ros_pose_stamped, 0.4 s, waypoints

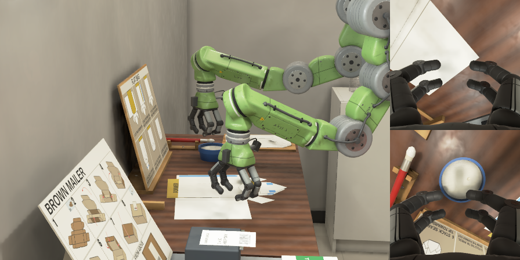R 546 -235 83, 0 0 -100, -62 78 0, 35, tips 18 -26 131, 18 25 130, -18 25 131, -18 -25 131. L 425 285 51, 6 -4 -100, -78 63 -7, 44, tips 18 30 130, 18 -30 130, -18 -30 130, -18 29 130. Base. Camera 359 1881 617, 10 -97 -24, -99 -10 0
right_pose: {position: {x: 0.5464, y: -0.2349, z: 0.0825}, orientation: {x: 0.331, y: -0.944, z: -0.002, w: 0.001}}
right_gripper: {position: 0.0350}
right_thumb: {thumb_x: 0.0184, thumb_y: -0.0258, thumb_z: 0.1311}
right_index: {index_x: 0.0184, index_y: 0.0252, index_z: 0.1305}
right_middle: {middle_x: -0.0184, middle_y: 0.0252, middle_z: 0.1307}
right_ring: {ring_x: -0.0184, ring_y: -0.0248, ring_z: 0.1307}
left_pose: {position: {x: 0.4253, y: 0.2846, z: 0.0511}, orientation: {x: -0.431, y: 0.902, z: -0.030, w: 0.016}}
left_gripper: {position: 0.0440}
left_thumb: {thumb_x: 0.0185, thumb_y: 0.0298, thumb_z: 0.1304}
left_index: {index_x: 0.0184, index_y: -0.0302, index_z: 0.1302}
left_middle: {middle_x: -0.0184, middle_y: -0.0295, middle_z: 0.1305}
left_ring: {ring_x: -0.0184, ring_y: 0.0294, ring_z: 0.1304}
base: {forward: 0.0000, left: 0.0000, turn_left: 0.000}

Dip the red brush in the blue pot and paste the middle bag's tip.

right_pose: {position: {x: 0.6017, y: -0.3149, z: 0.0786}, orientation: {x: 0.111, y: -0.994, z: 0.000, w: 0.000}}
right_gripper: {position: 0.0361}
right_thumb: {thumb_x: 0.0184, thumb_y: -0.0253, thumb_z: 0.1312}
right_index: {index_x: 0.0184, index_y: 0.0262, index_z: 0.1303}
right_middle: {middle_x: -0.0184, middle_y: 0.0263, middle_z: 0.1308}
right_ring: {ring_x: -0.0184, ring_y: -0.0258, ring_z: 0.1312}
left_pose: {position: {x: 0.4252, y: 0.2842, z: 0.0511}, orientation: {x: -0.431, y: 0.902, z: -0.030, w: 0.016}}
left_gripper: {position: 0.0441}
left_thumb: {thumb_x: 0.0185, thumb_y: 0.0296, thumb_z: 0.1303}
left_index: {index_x: 0.0184, index_y: -0.0305, index_z: 0.1303}
left_middle: {middle_x: -0.0184, middle_y: -0.0294, middle_z: 0.1307}
left_ring: {ring_x: -0.0184, ring_y: 0.0293, ring_z: 0.1307}
base: {forward: 0.0001, left: 0.0000, turn_left: 0.000}
